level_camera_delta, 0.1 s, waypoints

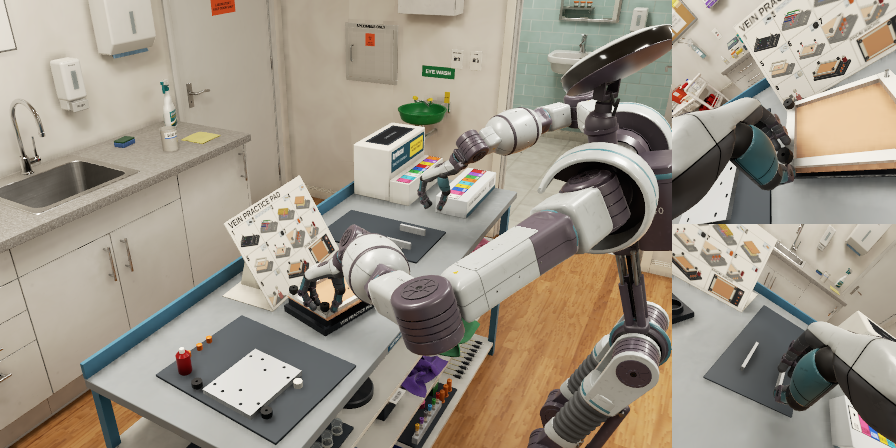R 314 859 1887, 0 100 -1, -83 0 56, 24, tips 21 35 153, 30 80 155, 6 80 154. L -58 935 1397, -1 100 0, 91 0 -41, 36, tips 21 -30 153, 34 -86 154, 9 -86 154. Base. Camera 1023, -1 44 90, 100 3 0

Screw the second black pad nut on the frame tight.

R500500500500500500501t500499500i500500500m500499500 L480499494500500500489t500500500i500500500m500501500 B500500500
